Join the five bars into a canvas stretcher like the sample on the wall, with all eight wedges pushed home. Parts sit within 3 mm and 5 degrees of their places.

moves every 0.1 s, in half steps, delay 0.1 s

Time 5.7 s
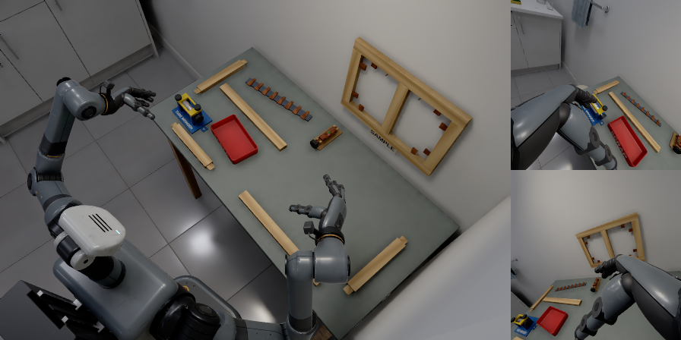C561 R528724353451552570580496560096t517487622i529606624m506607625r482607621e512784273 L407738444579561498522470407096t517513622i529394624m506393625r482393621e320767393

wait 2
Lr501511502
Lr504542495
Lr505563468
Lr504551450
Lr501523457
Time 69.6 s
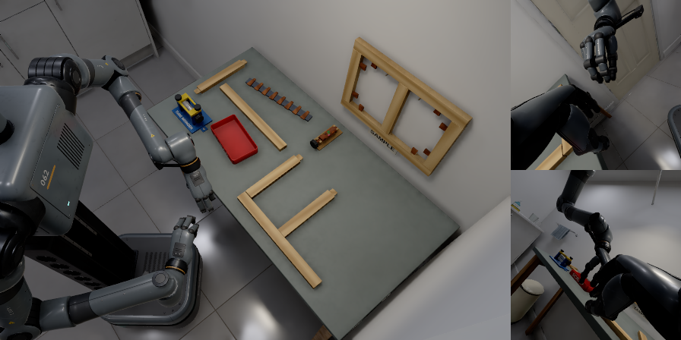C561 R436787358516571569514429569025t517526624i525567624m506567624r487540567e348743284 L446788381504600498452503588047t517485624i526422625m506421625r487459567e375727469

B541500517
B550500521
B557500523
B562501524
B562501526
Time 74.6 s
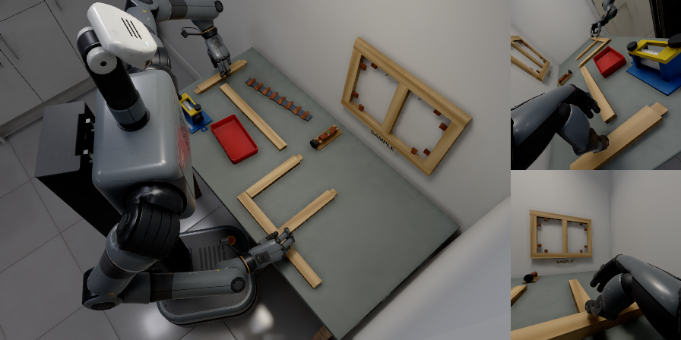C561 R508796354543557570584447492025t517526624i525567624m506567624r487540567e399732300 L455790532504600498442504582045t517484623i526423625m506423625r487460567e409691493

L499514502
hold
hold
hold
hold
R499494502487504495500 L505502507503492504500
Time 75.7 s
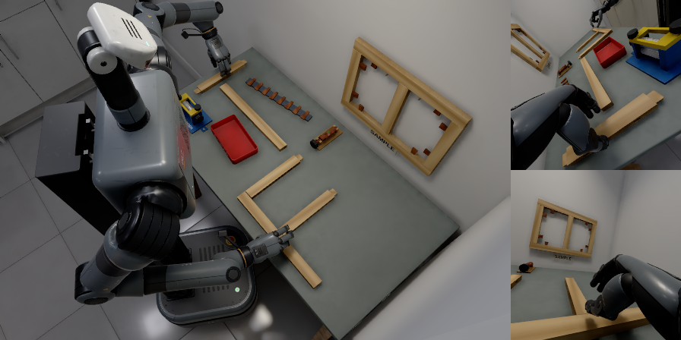C561 R508793355550568554580440501025t517526624i525567624m506567624r487540567e395729303 L455795536501600501438500578045t517484623i526423625m506423625r487460567e412697492

R499494506474504493500
R500506504481504494500
R501516503488502496500
R500522500
R500514500
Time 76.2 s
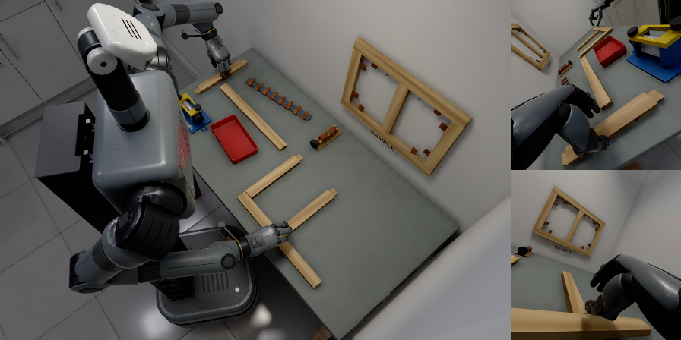C561 R508793356556574537577437511025t517526624i525567624m506567624r487540567e391727310 L455796536502600502437500578045t517484623i526423625m506423625r487460567e412697492

hold
hold
hold
hold
L502518501
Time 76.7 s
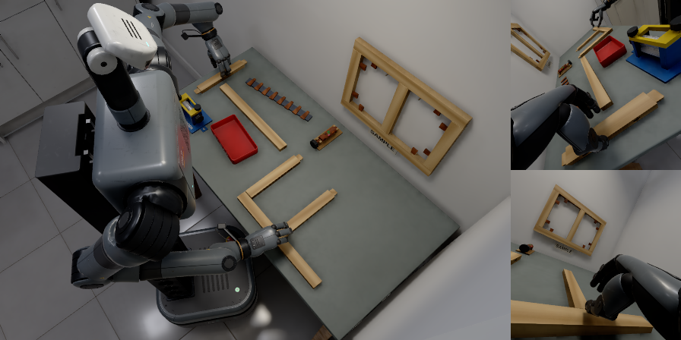C561 R508795356556574537577437511025t517526624i525567624m506567624r487540567e392728311 L455796536502600502437500578045t517484623i526423625m506423625r487460567e412697492

L502534501
L503536499498502499500
L500532500
L500520500
hold
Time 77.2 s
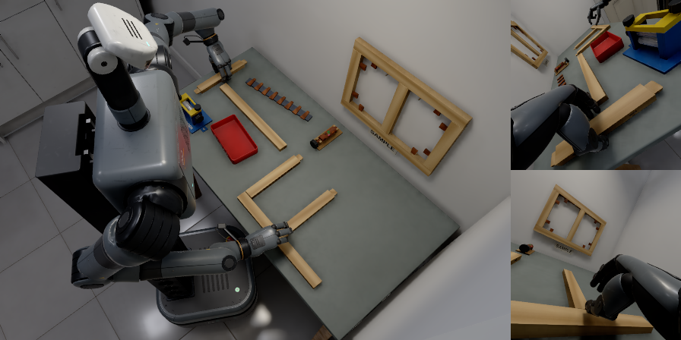C561 R508795356556574537577437511025t517526624i525567624m506567624r487540567e392728311 L455804536502600500438501578045t517484623i526423625m506423625r487460567e418705490

hold
Lt500497500i500503500m500503500
Lt500492500i499508500m500508500
Lt500495500i499506500m500505500
Lt501490499m500504499r500500499
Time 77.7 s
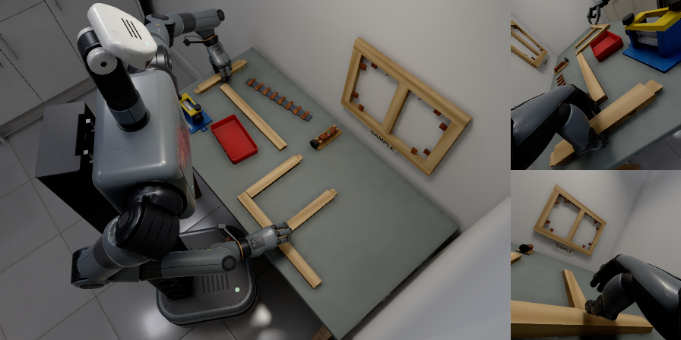C561 R508795356556574537577437511025t517526624i525567624m506567624r487540567e392728311 L455804536502600501438501578035t517479623i526428625m506428625r487460567e418705490

Lt502479495i499509498m500509497r500500497
Lt503467488i499516495m500515494
Lt503467488i499518495m500516494r500500497
Lt504466487i498519494m500518493r500500497
Lr500500497
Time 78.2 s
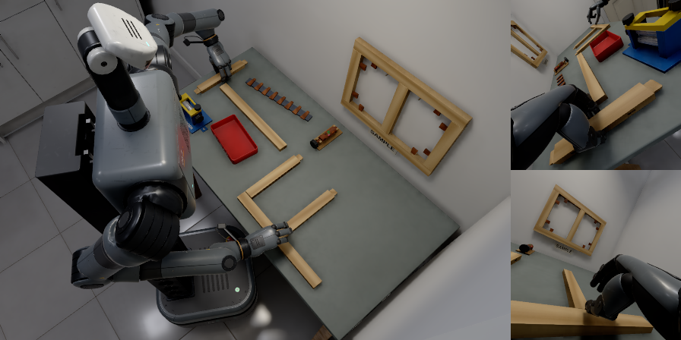C561 R508795356556574537577437511025t517526624i525567624m506567624r487540567e392728311 L455804536502600501438501578029t516474623i526429624m506429624r487460563e418705490

Lt505467487r500500497
Lt505468488i499518495m500517494r500500497
L500494500t504470489i499517495m500516494
L500468500t504471490i499516496m500516495r500499498
L501438498m500515495r500499498
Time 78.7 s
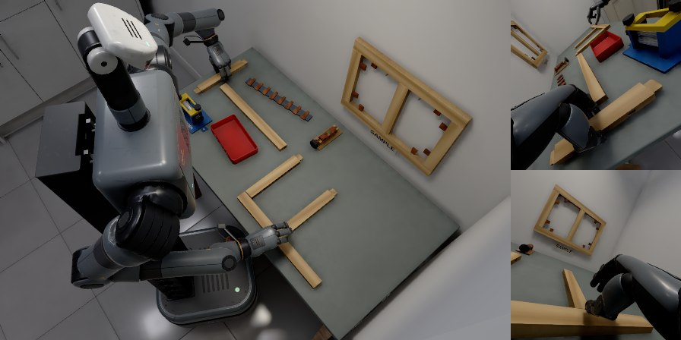C561 R508795356556574537577437511025t517526624i525567624m506567624r487540567e392728311 L455803536502600501438501578029t516475623i526430624m506430624r487460559e418705490

L509420484t504472490e451412515
L521414466e458398514
L529420450t504473491i499515496m500514495r500499499e465408506
L539432441t503474491e463432496
L550456434i499514496r500499499e472456494
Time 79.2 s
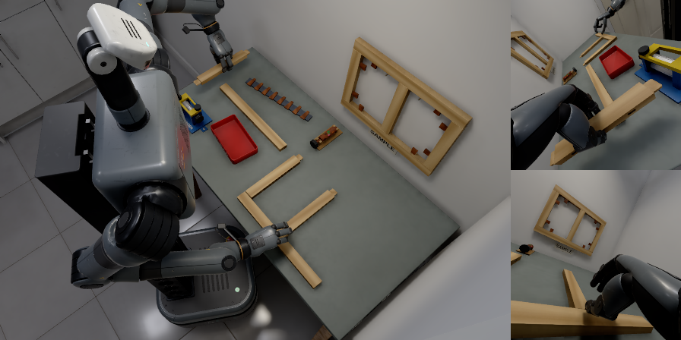C561 R508795356556574537577437511025t517526624i525567624m506567624r487540567e392728311 L460781528502600501438500578029t517475623i526430624m506430624r487458557e406682493

L556476426500500500500t503475492
L562490422
L567498418
L567500418e527482508
L564500419500500500500e534482509
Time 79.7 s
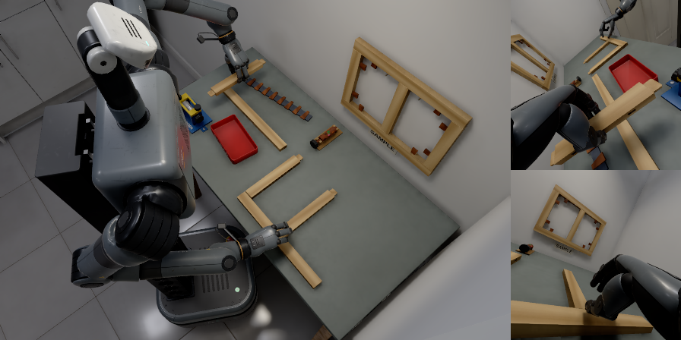C561 R508795356556574537577437511025t517526624i525567624m506567624r487540567e392728312 L477776507502600501438500578029t516475623i526430624m506430624r486457556e404673493

L565500417e536486508
L567500418e536496508
L565502422e536508508
L568500421e532522508
L566500420502500501500
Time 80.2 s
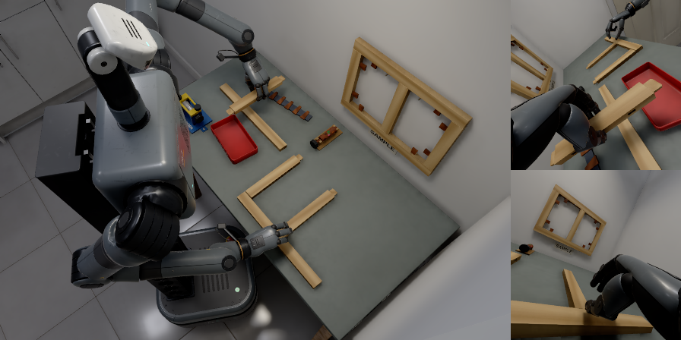C561 R508795356556574537577437511025t517526624i525567624m506567624r487540567e392728312 L495776484502600501438500578029t516475623i526430624m506430624r486457556e414670495

L567502418
L567500418501500498500
L564500419
L561500417
L560500414
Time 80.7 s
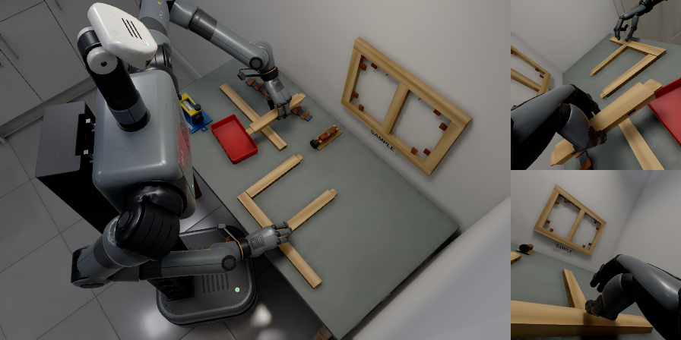C561 R508795356556574537577437511025t517526624i525567624m506567624r487540567e392728312 L513776461501600501438500579029t516475623i526430624m506430624r486457556e422683496

L558500413501500498500
L557500411
L553500410
L552500408501500498500
L549500406
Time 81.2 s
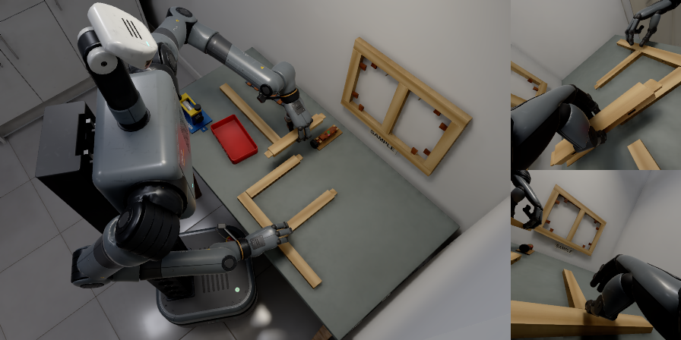C561 R508795356556574537577437511025t517526624i525567624m506567624r487540567e392728312 L529776436501600501439500579029t516475623i526430624m506430624r486457556e435702492

L547500405
L542500405
L541500404501500498500
L539500403
L538500400
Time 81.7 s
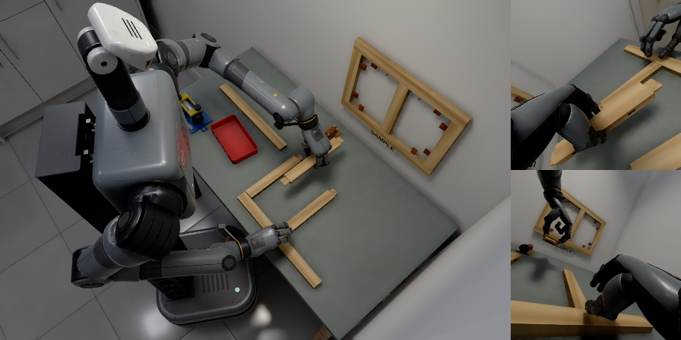C561 R508795356556574537577437511025t517526624i525567624m506567624r487540567e392728312 L541776409502600501439500579029t516475623i526430624m506430624r486457556e451717480

L538500400
L538500400
L538500400
L537498402
L537498402
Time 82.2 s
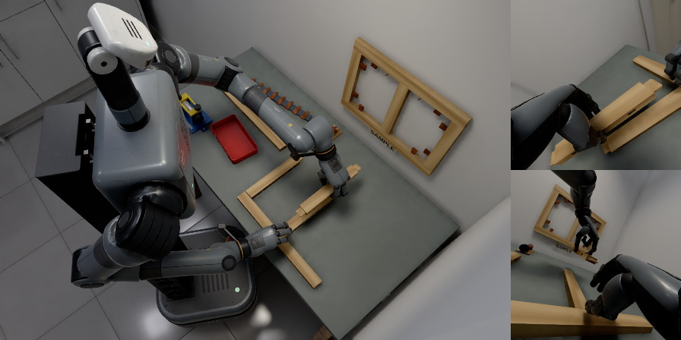C561 R508795356556574537577437511025t517526624i525567624m506567624r487540567e392728312 L551776381501600501439500579029t516475623i526430624m506430624r486457556e468726462

L538500400499500497500
L537508406
L536518413
L532538424e538484425
L531556435e531484426
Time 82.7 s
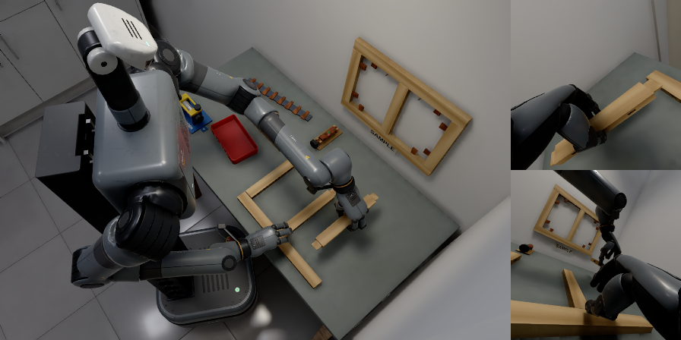C561 R508795356556574537577437511025t517526624i525567624m506567624r487540567e392728312 L561779354501600501439500579029t516475623i526430624m506430624r486457556e482726439

L529572450499500497500
L526578460
L515562476
L507538492
L502520501
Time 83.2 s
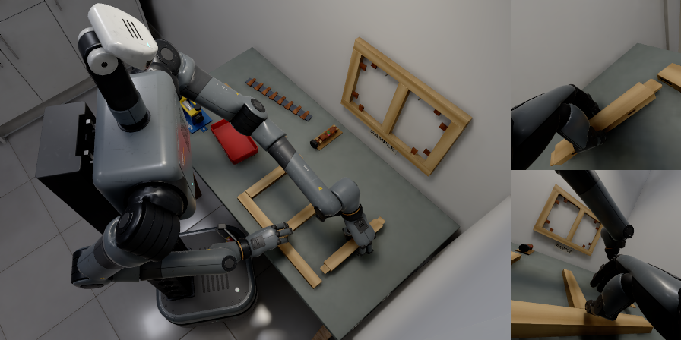C561 R508795356556574537577437511025t517526624i525567624m506567624r487540567e392728312 L567797342502600501439500580029t516475623i526430624m506430624r486457556e487723418

R499500502
hold
hold
hold
R500510500e504504502 L494504490499502502500e505492496
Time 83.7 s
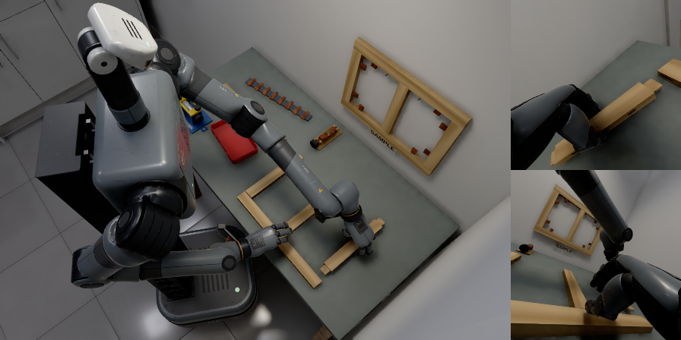C561 R508795356556574537577437511025t517526624i525567624m506567624r487540567e392728312 L567799343502600501439501579029t516475623i526430624m506430624r486457556e486722416

R501518503e508506507 L488510480496504503500e508488489
R502516501e506506506 L492512485e507488488
R500512500e504504500 L497512494e505492491
R498508499e503504499 L499508497
Re502502501 L500502500
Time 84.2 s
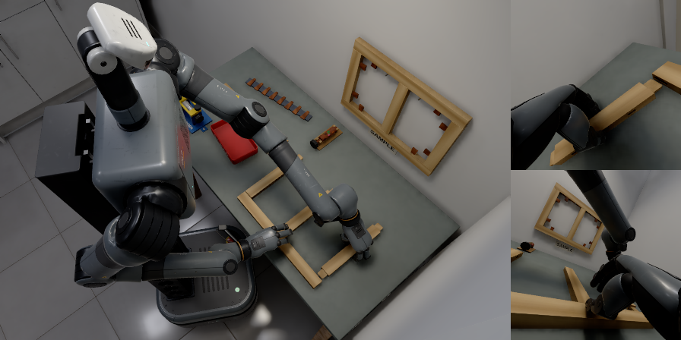C561 R508798356556574537577437511022t517529623i525567624m506567624r487540567e393729312 L566801339501600499441501581029t516475623i526430624m506430624r486457556e488720413

Lt504474492
Rt499495500
Rt499494500
Rt499494501
Rt499493501
Rt499493502
Rt499493502 Lt504473491
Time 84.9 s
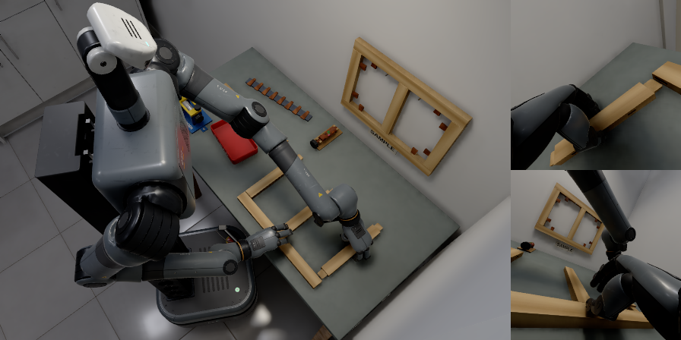C561 R508798356556574537577437511022t517528623i525567624m506567624r487540567e393729312 L566801340501600499441501581029t517476623i526430624m506430624r486457556e488720413

Rt499492502 L496500498
L490500497498500499500e503504515
Rt499491501 L489500494e503500515
R500506500t498491501 L491500495e502498508
Rt498490501 L488502489t503472490e500502504
L483500486
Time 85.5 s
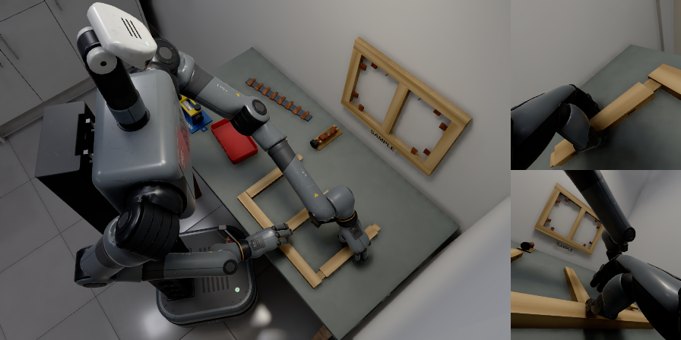C561 R508798356556574537577437511022t517528623i525567624m506567624r487540567e393729312 L563801339502600499441502581029t517476623i526430624m506430624r486457556e488720416

L481500485
Rt499489501 L484502487
L491500491
Rt499489502 L496500495
Rt499489502
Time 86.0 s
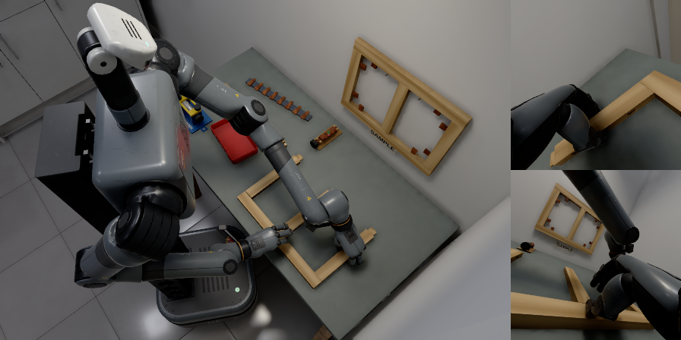C561 R508798356556574537576437511023t517527623i525567624m506567624r487540567e393729312 L560801336502600499441502581029t517475623i526430624m506430624r486457556e487722417

hold
Rt499488502
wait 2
Lt502485497i499507499m500507498
Rt499487501 Lt501500500i500501500m500501500
Lt500501500i500499500m500499500
L498502499t500501500i500498500m500498500
Lt500501500i500498500m500498500
Rt498487501 Lt500502500i500497500m500497500
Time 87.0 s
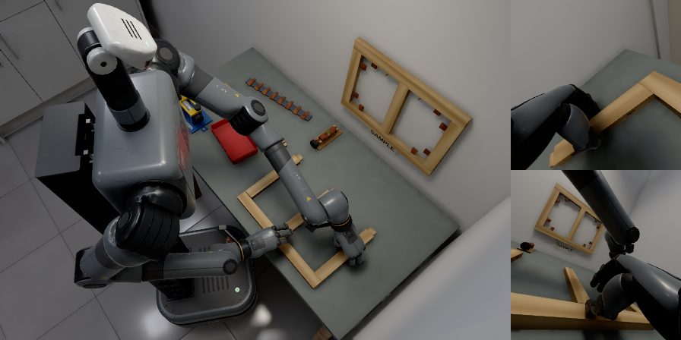C561 R508798356556574537577437511023t517527623i525567624m506567624r487540567e393729312 L559801335501600498441502581033t516478623i526428624m506428624r486457556e487722417

Rt498486501 Lt500505500i500496500m500496500r500501504
Lm500498500r500501505
Lt501502500i500499500r500501505
Lt501503500i500498500m500498500r500501506
Li500498500m500497500r500501505
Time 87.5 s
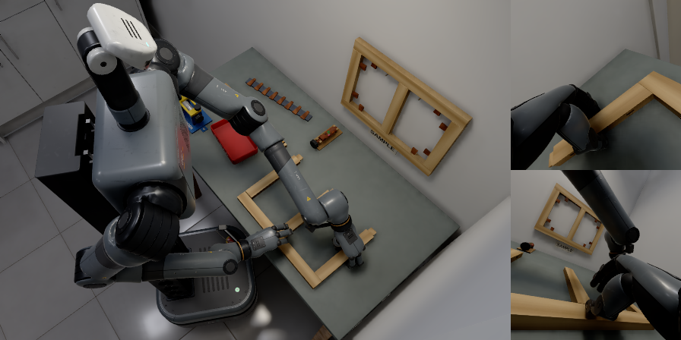C561 R508798356556574537576436511024t517527623i525567624m506567624r487540567e393729312 L559801335501600498441502581042t516482623i526424625m506424624r487459561e487722417

Lr500501504
hold
Rt498486501 L500496500
L501468498
L500444504t500501500i500499500m500499500
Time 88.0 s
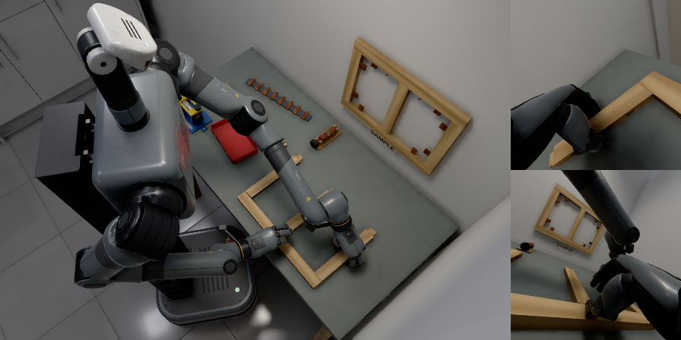C561 R508798356556574537576436511024t517526623i525567624m506567624r487540567e393729312 L559801335501600498441502581046t517485623i526422625m506422625r487460566e487722417

Rt498486502 L485450533500510500500
L468474563500520500500
L457490584499528502500
L450496596501532503500
L449500598501534503500e489468601
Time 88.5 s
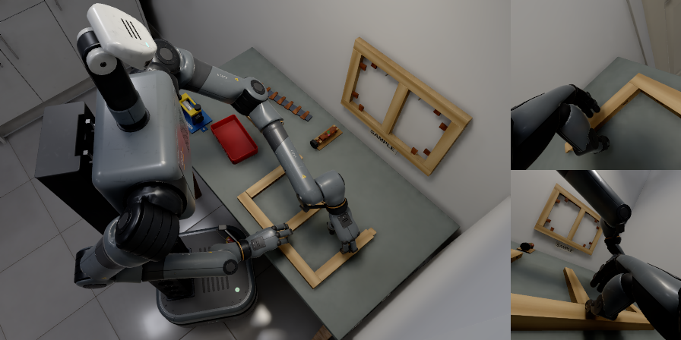C561 R508798356556574537576436511024t517527624i525567624m506567624r487540567e393729312 L553791347502600498452503588048t517485623i526421624m506421625r487460566e487721437

Rt499486501 L449500598501534503500
L451500599498534504500
L449500598498534504500
L449498598501534503500
L449498598501532503500
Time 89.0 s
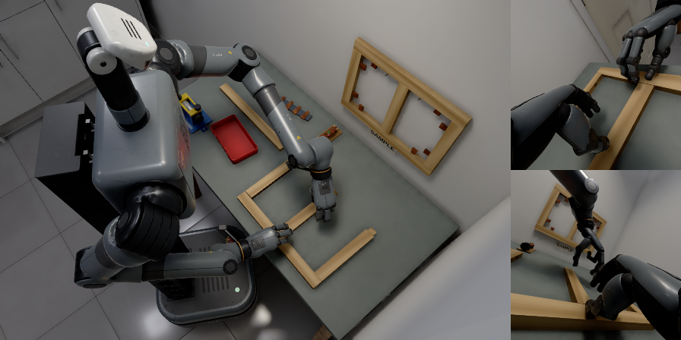C561 R508798356556574537576436511024t517527624i525567624m506567624r487540567e393729312 L540790374502600498481503598048t517485623i526421624m506421625r487460566e481712463

L450500596498532504500
L450500596498534504500
L452498597499534502500
L451498599501534503500e464468542
L451498599501534503500e466468538
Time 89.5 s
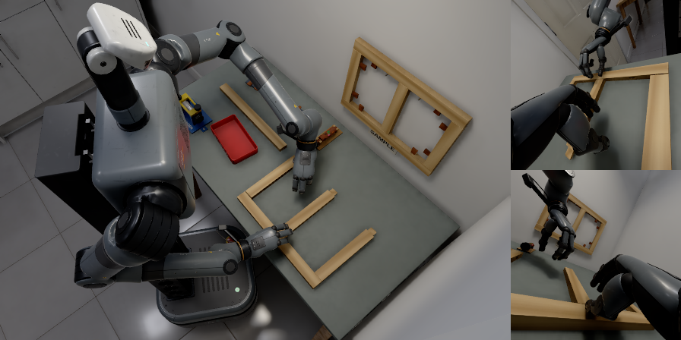C561 R508798356556574537576436511024t517526624i525567624m506567624r487540567e393729312 L526790401502600498512502599048t517485623i526421624m506421625r487460566e471704478

L451500599499532502500e463472535
L449498598499532502500e463472530
L451498599499534502500
L452500597499534502500
L451498599501532503500
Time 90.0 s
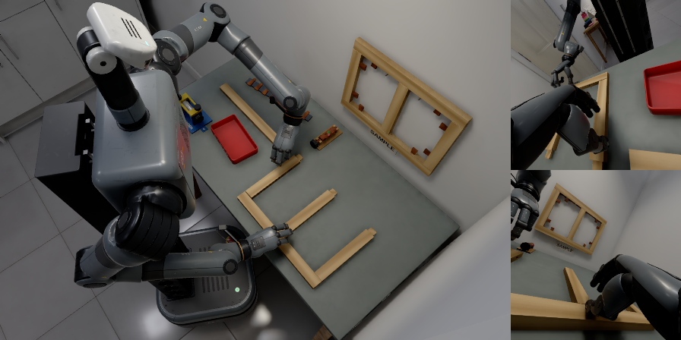C561 R508798356556574537576436511024t517526624i525567624m506567624r487540567e393729312 L513789428502600498543501590048t517485623i526421624m506421625r487460566e460696488

L450498600501532503500
L452498597500532500500
L451498599500532500500e474470515
L452498597499532502500
Rt499486501 L455500592499530502500
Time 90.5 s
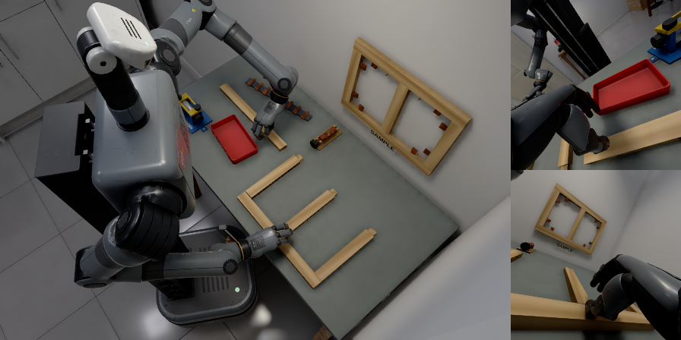C561 R508798356556574537576436511024t517526623i525567624m506567624r487540567e393729312 L499789455502600498568500573048t517485623i526421624m506421625r487460566e451688493

L459504580502528501500
L476514548502516501500
L492522519
L499516502500502500500
L501506498
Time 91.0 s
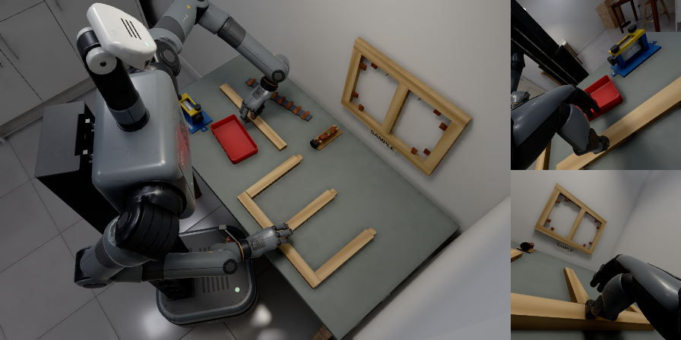C561 R508798356556574537576436511024t517526623i525567624m506567624r487540567e393729312 L491792472501600498581500559048t517485623i526421624m506421625r487460566e447686495

hold
Rt499486501
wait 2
L505508503503498499500
L508516507
L507522508501498498500
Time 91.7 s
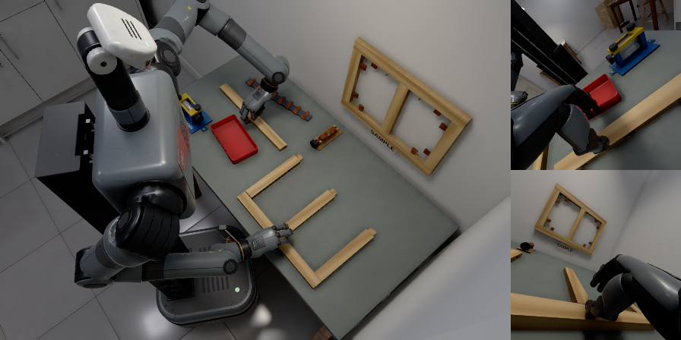C561 R508798356556574537576436511024t517526623i525567624m506567624r487540567e393729312 L491793472502600499581499559048t517485623i526421624m506421625r487460566e447687494

Rt499487501 L507522508
L506522506501498498500
L505522503
Rt499487502 L503524504
L502526501
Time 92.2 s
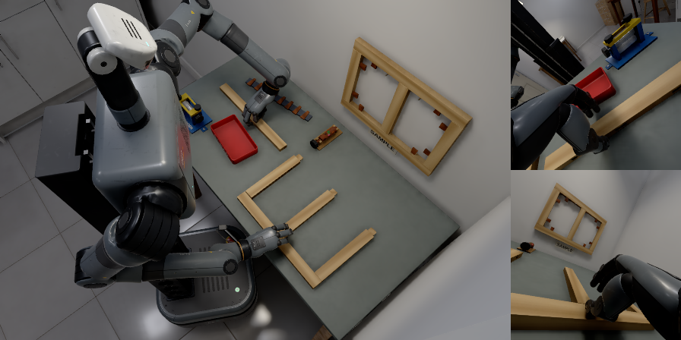C561 R508798356556574537576436511024t517526623i525567624m506567624r487540567e393729312 L493799474503600499580498560048t517485623i526421624m506421625r487460566e449692493

L500516500
Rt499488502 L500506500
hold
Lt500497500i500503500m500503500
Lt500491500i499508500m500508500
Lt500488500i499512500m500512500
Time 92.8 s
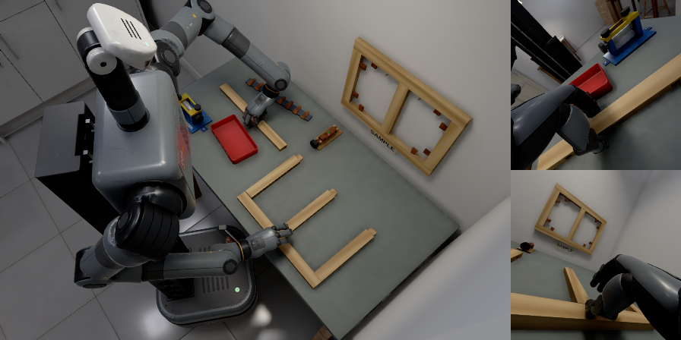C561 R508798356556574537576436511024t517527624i525567624m506567624r487540567e393729312 L493803474503600499580498560047t517485623i526422625m506421625r487460566e450694492

Lt500499500i500502500m500502500
Lt500492498i500503499m500503498r500500499
Lt502477494i499509498m500509497r500500497
Lt503466488i499517495m500516494
Rt499487501 Lt504467488i499517495m500517494r500500497
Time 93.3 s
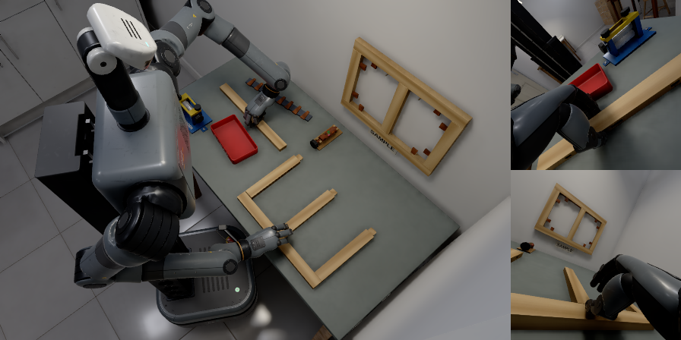C561 R508798356556574537576437511024t517527624i525567624m506567624r487540567e393729312 L493803474503600499580498560030t517476623i526429624m506429624r487460565e450694492

Lt504466487i498519494m500518493r500500497
Lr500500497
Lr500500497
Rt498487501 Lt505467488i499518495m500517494r500500497
Lt505469488i499517495
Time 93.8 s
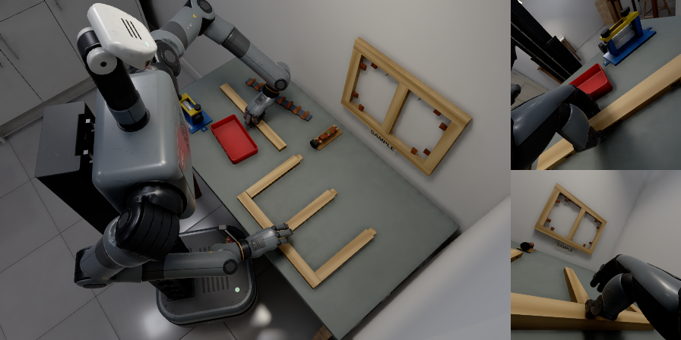C561 R508798356556574537576437511024t517527623i525567624m506567624r487540567e393729312 L493803474503600499580498560029t516475623i526430624m506430624r487460560e450694492

L501494498t504470490i499516496m500516495r500499498
L501466498t504471490m500515495
L503436499i499515496r500499499e488452514
L503418499t504472491m500514495r500499499
Rt499487502 L504416497500498500500t504473491i499514496r500499499
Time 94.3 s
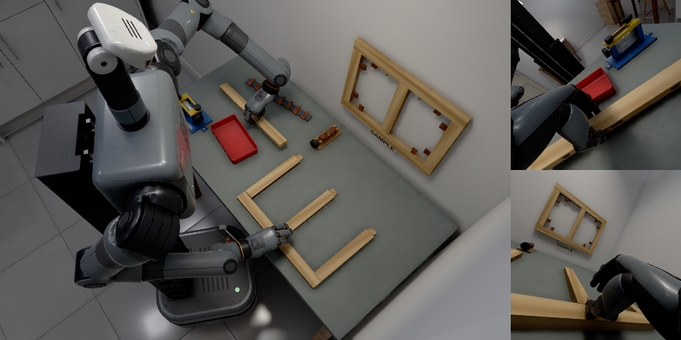C561 R508798356556574537576437511024t517526623i525567624m506567624r487540567e393729312 L493796474503600499580498560029t516475623i526430624m506430624r487459557e448689494

L512440491500486500500t503474491m500513495r500498499
L521470482499474502500t503474492
L527490476499468502500
L529498475500466500500
L528502474500466500500
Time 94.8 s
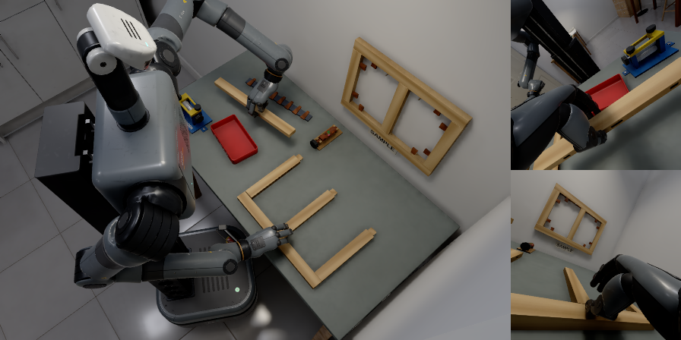C561 R508798356556574537576436511024t517527624i525567624m506567624r487540567e393729312 L497782470503600500569498572029t517476623i526430624m506430624r486457556e445681496

L528502474500466500500
L528502474500464500500
L529500472498464499500
L527500471498464499500t503473491m500513496
L529500472500466500500
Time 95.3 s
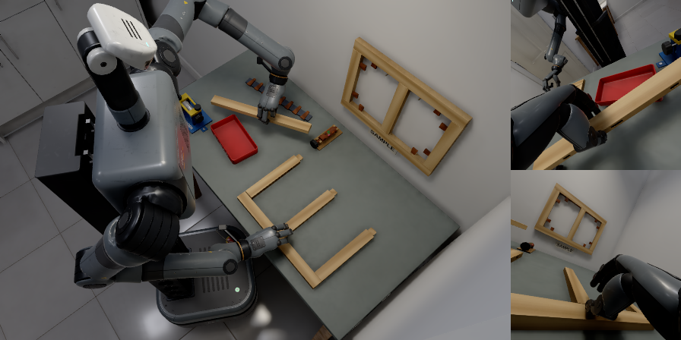C561 R508798356556574537576437511024t517527624i525567624m506567624r487540567e393729312 L504782463503600500541499591029t517476623i526430624m506430624r486457556e446682495

L528500474500466500500e503498499
L528500474500464500500e500494500
L528502474500464500500e500498500
Rt499487501 L528502474498464499500e502496501
L529500472498464499500e500500500
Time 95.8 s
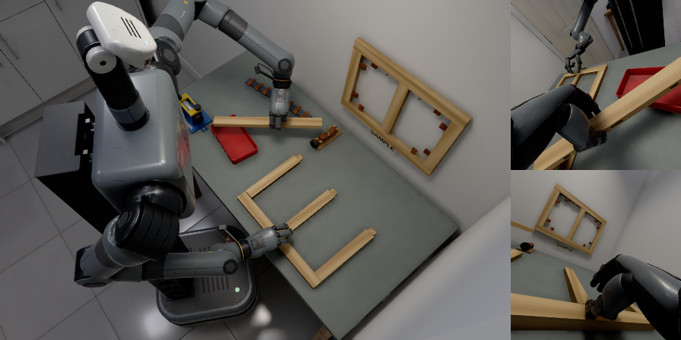C561 R508798356556574537576436511024t517526624i525567624m506567624r487540567e393729312 L512783456503600500508500600029t517476623i526430624m506430624r486457556e446682495

L528500474500466500500
L528500474501466498500
L527502476501464498500
L527502476500464500500
L528502474500464500500
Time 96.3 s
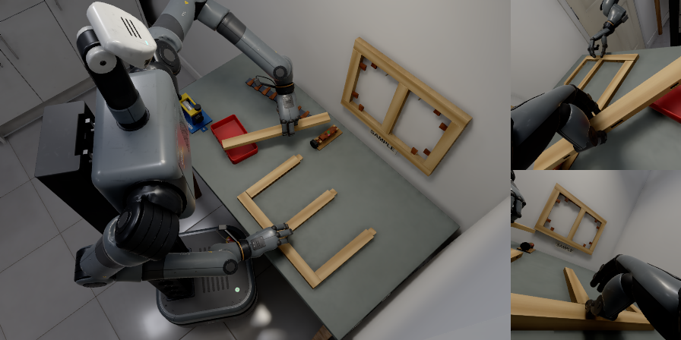C561 R508798356556574537576436511024t517526623i525567624m506567624r487540567e393729312 L520783449503600500473501596029t517476623i526430624m506430624r486457556e446682495

L528502474502464501500e514490499
L529500475503464499500e514490499
L531500476501464498500
L529500475498464499500
L528500474500464500500
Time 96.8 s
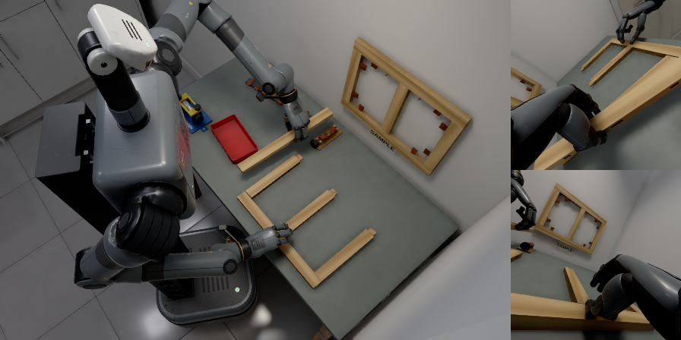C561 R508798356556574537576437511024t517527623i525567624m506567624r487540567e393729312 L527783441503600500443501582029t517476623i526430624m506430624r486457556e449682495

L527502471501464498500
L530502471499462497500
L530502473499462497500
Rt498487501 L529502475501462498500
L528502474500464500500
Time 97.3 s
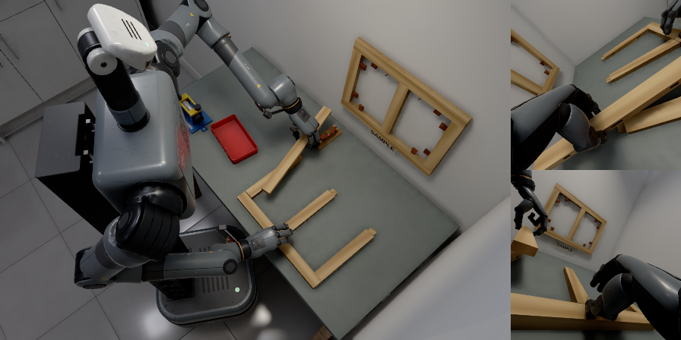C561 R508798356556574537576437511024t517527623i525567624m506567624r487540567e393729312 L535783433503600499419503558029t517476623i526430624m506430624r486457556e447695493

L528500474500464500500
L529500475501464498500
L528500474501464498500
Rt498487501 L528500474499464497500
L529500472499464497500
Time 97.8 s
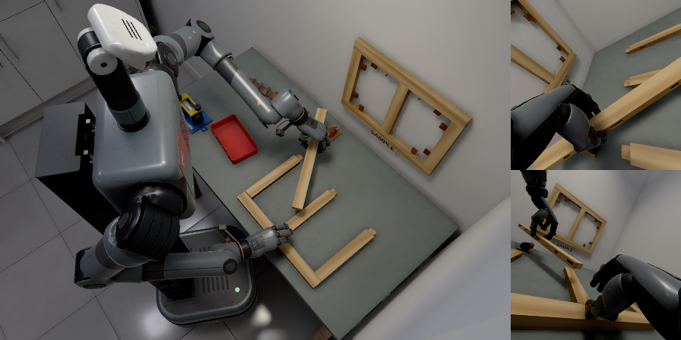C561 R508798356556574537576437511024t517526623i525567624m506567624r487540567e393729312 L542783426503600500404503527029t517476623i526430624m506430624r486457556e447711486

L527500471500464500500
L527500471500464500500
L529498472500466500500
L529500472500466500500
L529500472501466498500
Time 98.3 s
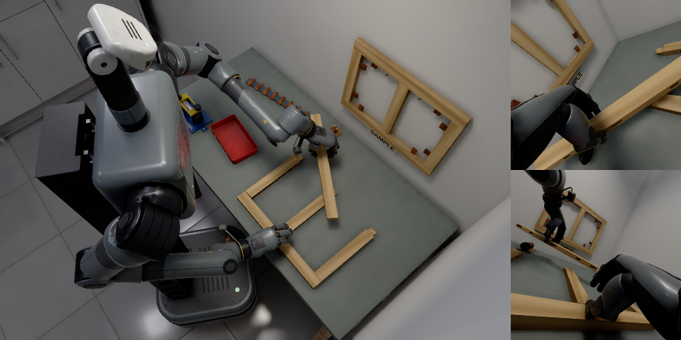C561 R508798356556574537576437511024t517526623i525567624m506567624r487540567e393729312 L550783419503600499400503493029t517476623i526430624m506430624r486457556e452724474

L529500472501464498500
L528500474498464499500
L529498472499466497500
Rt498488502 L529500472501466498500
L525506475500466500500
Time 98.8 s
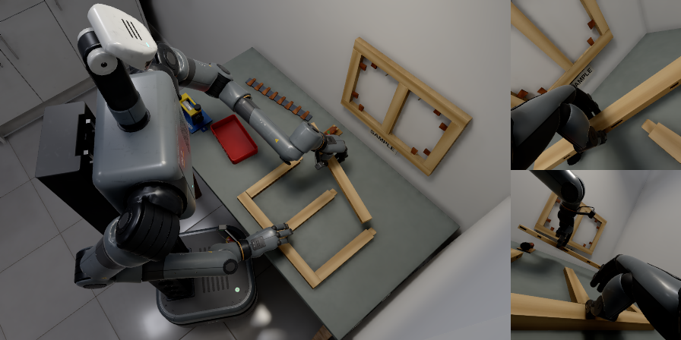C561 R508798356556574537576437511024t517526623i525567624m506567624r487540567e393729312 L557783412504600499409503460029t517476623i526430624m506430624r486457556e461732460

L523514478500470500500
L515536485500482500500
L508554493501492498500
Rt498488501 L503554499501496498500e501502485
L500538500
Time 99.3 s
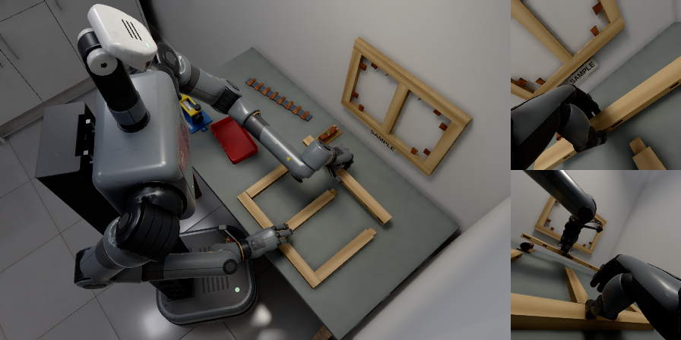C561 R508798356556574537577437511024t517527624i525567624m506567624r487540567e393729312 L562791407503600500420502440029t517476623i526430624m506430624r486457556e467735447

L500518500
hold
hold
hold
Rt499487501
